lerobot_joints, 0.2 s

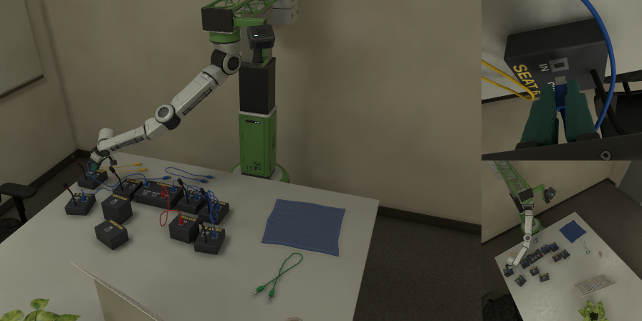R joints 32 55 75 35 -75 -42 34, 651 -607 98, -2 -51 -86, 100 -4 0, 14. Torso joints 561. Base. Camera 2227 837 1314, -79 -33 -51, -36 93 -3
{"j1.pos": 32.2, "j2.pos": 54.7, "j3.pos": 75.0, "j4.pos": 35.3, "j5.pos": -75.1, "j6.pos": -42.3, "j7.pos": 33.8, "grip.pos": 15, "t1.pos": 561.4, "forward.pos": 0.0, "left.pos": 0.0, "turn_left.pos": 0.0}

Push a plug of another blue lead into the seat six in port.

{"j1.pos": 32.4, "j2.pos": 54.7, "j3.pos": 74.9, "j4.pos": 35.1, "j5.pos": -75.2, "j6.pos": -42.3, "j7.pos": 34.0, "grip.pos": 0, "t1.pos": 561.4, "forward.pos": 0.0, "left.pos": 0.0, "turn_left.pos": 0.0}
